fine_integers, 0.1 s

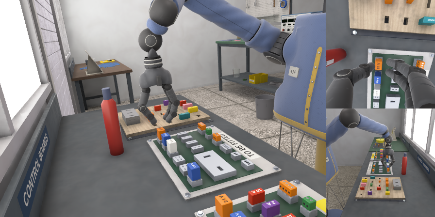R 763 19 1037, -1 1 -100, -100 -6 1, 28, tips 0 -26 177, 15 24 178, -15 25 178. Base. Camera 932 837 1330, -21 -93 -30, -96 25 -11
76276,1943,103671,22866,-21506,-159,2788,0,-2583,17659,1517,2445,17817,-1517,2465,17790,0,0,0

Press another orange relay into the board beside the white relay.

76207,-3016,103758,22809,-21478,-130,2814,0,-2590,17657,1517,2421,17779,-1517,2505,17801,-2,-3,-4
